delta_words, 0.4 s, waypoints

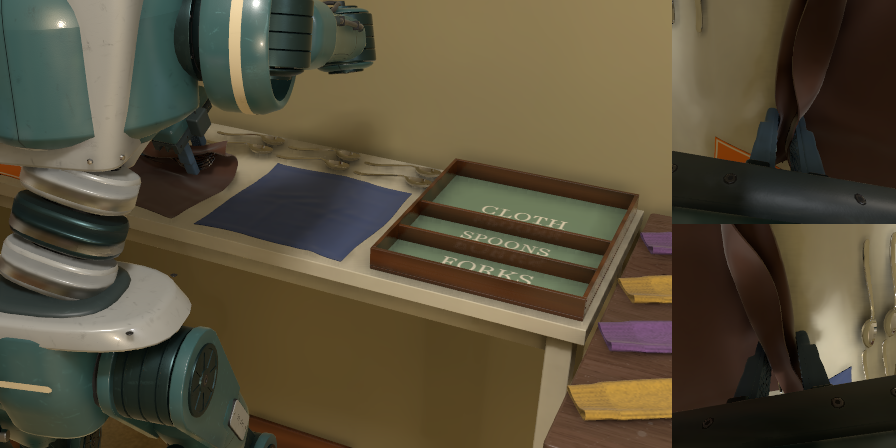R -223 687 1533, 18 92 36, 39 -40 83, 25. L -336 689 1585, 18 92 35, -40 39 -83, 13. Base. Camera 719, 0 46 89, 100 -1 0

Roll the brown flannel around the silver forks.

R left 2 up 5 near 2 tipaway 14 tipright 7 close 5 L left 1 up 5 near 2 tipaway 14 tipright 7 close 4 B500500500
